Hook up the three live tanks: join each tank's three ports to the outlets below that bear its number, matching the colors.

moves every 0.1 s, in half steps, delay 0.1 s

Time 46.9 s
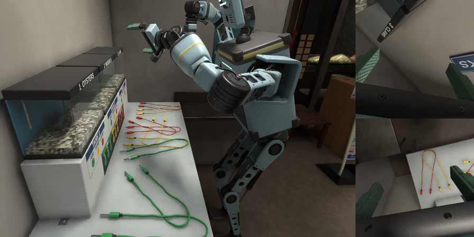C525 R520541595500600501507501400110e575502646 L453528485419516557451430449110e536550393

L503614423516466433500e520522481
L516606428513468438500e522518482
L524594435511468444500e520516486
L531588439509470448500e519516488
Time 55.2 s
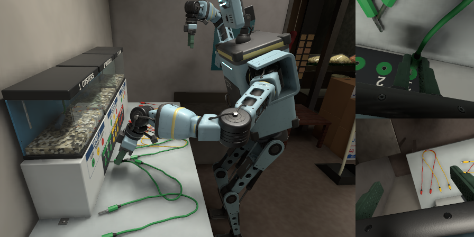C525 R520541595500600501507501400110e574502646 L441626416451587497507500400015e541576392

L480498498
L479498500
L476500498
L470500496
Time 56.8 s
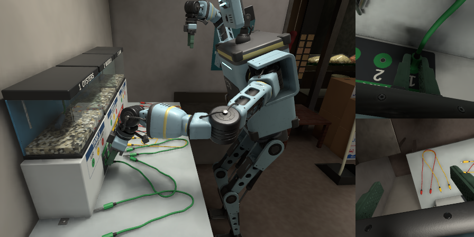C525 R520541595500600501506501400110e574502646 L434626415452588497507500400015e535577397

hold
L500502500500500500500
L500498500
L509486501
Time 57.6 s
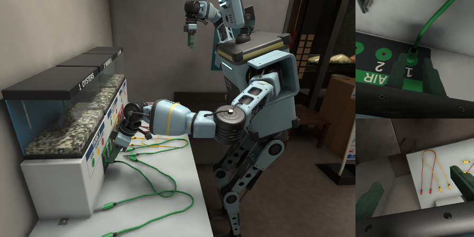C525 R520541595500600501507501400110e574502646 L438621413451587495510500400027e539574393

L541494406500476500500
L538504397500474500500
L537504396499474502500
L534506402499474502500
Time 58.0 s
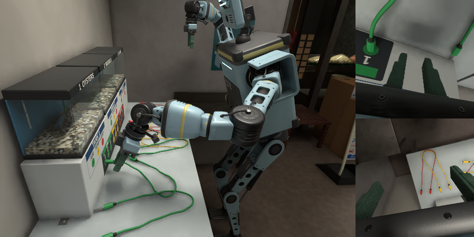C525 R520541595500600501507501400110e574502646 L447618394452587487526500404027e549571386

L526512411500478500500e524490486
L511520437500486500500
L498524467500492500500
L495518488
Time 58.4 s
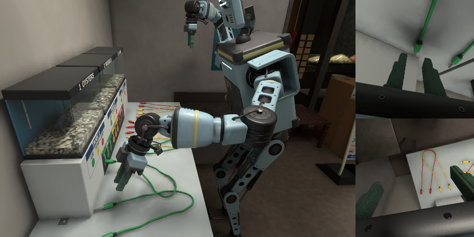C525 R521541594500600501507501400110e575502646 L452620375454587480541501409027e554570383

hold
L500500500
hold
L498502499
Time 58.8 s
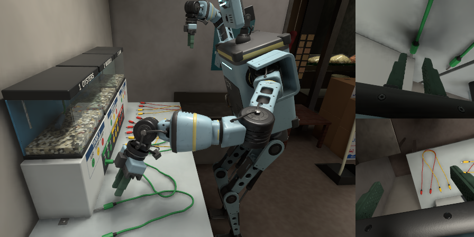C525 R520541595500600501507501400110e574502646 L451622374455587479543501410027e554571383

L492512498
L486526496499502502500
L480540491
L476548489498502499500
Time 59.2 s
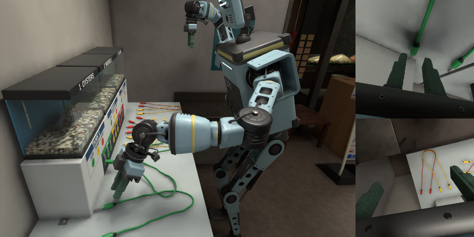C525 R520541595500600501507501400110e574502646 L450625373454586479542500409027e552572384

L478542490
L483532493500500500497
L489518496
L495508497
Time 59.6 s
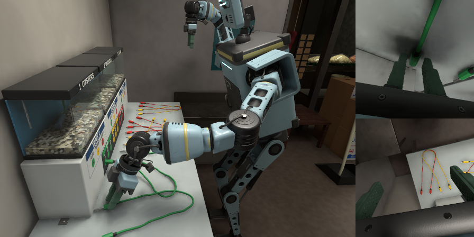C525 R520541595500600501507501400110e574502646 L445634371455587479541500409024e547576389

L498502499
hold
L500500500500500500477
L500500500
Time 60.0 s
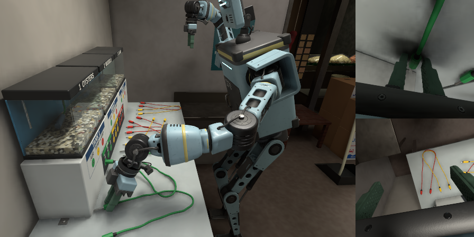C525 R520541595500600501507501400110e574502646 L444635371454587479542500409024e546577389

hold
hold
L502498501
L507486504
L515472511500502500500
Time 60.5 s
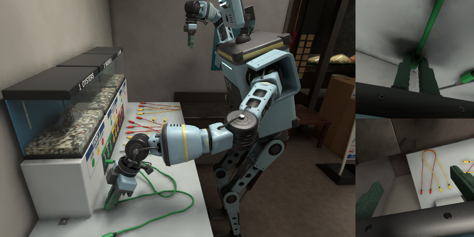C525 R520541595500600501507501400110e574502646 L445635371454587479542500409014e546577389

L518460533500506500500
L520454558500508500500
L514460580500512500500
L507470596500518500500e506488494
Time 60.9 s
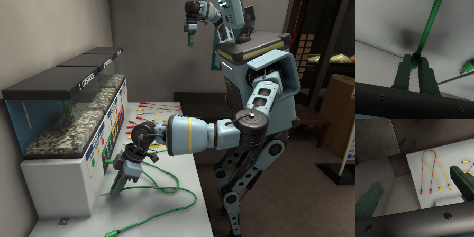C525 R520541595500600501507501400110e574502646 L449626380453586481537500407014e551574385

L501478602501520498500e496490500
L500480599501518498500
L499484601501518498500
L497486605500518500500
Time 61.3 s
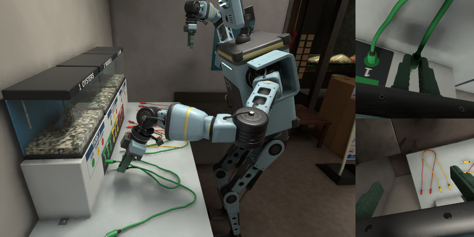C525 R520541595500600501507501400110e574502646 L449621402451587488524500403014e551572385

L494494603502518501500
L491502596502518501500
L484516576500514500500
L481530553500510500500e472512525
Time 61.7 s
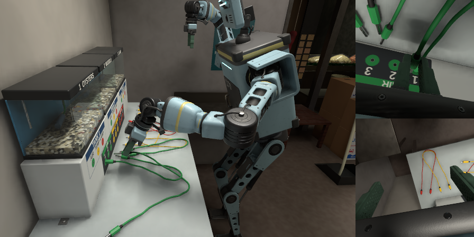C525 R520541595500600501506501400110e574502646 L448621423450586495511500401014e545575389

L482536527500506500500
L486532508
L493522500
L497506501
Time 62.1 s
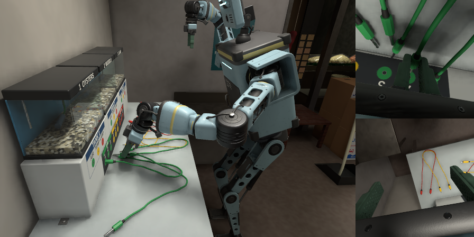C525 R520541595500600501507501400110e574502646 L445628429450586496507500400014e541578394

hold
hold
L494496499
L489490498501500503500
L487490499
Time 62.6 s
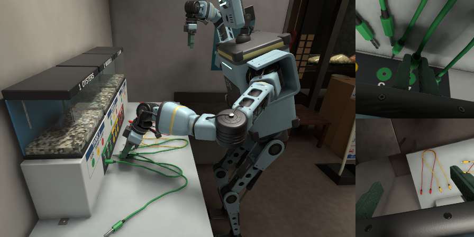C525 R520541595500600501507501400110e574502646 L444628429450586496507500400014e540578394

L485494498499500502500
L484498500499500502500
L484500500
L482500499
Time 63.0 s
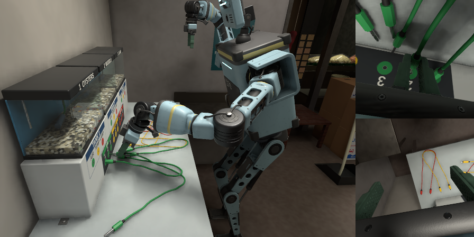C525 R520541595500600501507501400110e574502646 L441626428448585496507500400014e538578395

L480500498
L478500499
L476500498
L471500497
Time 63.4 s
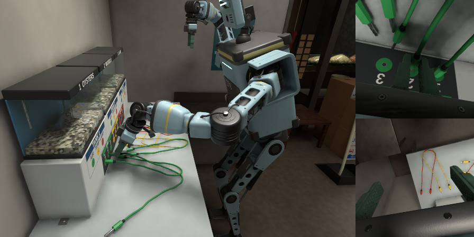C525 R521541595500600501507501400110e574502646 L437626428448586496507500400014e536578398

L469500498
L463500497
L455500495
L456500496
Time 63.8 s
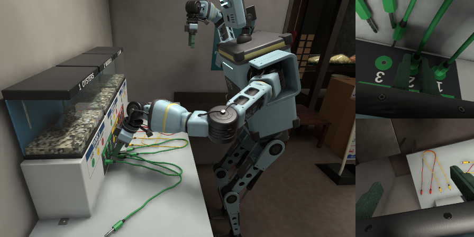C525 R522541595500600501507501400110e574502646 L436626428451587496507500400014e533578400

L467500497
L487500499
L500500500
L502500501
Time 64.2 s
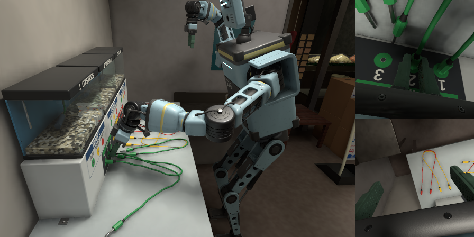C525 R521541595500600501506501400110e575502646 L433626428450587496507499400014e532578401

hold
hold
hold
L499498502502500501513
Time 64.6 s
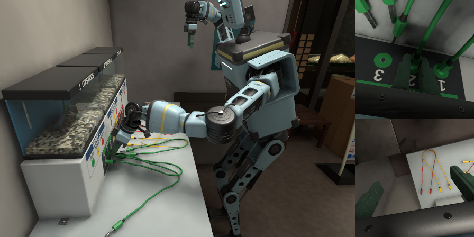C525 R520541595500600501506501400110e574502646 L433626428449586496507500400014e533578400

L500496500
L506486501
L520474502499502502500e514484480
L539460504500506504500
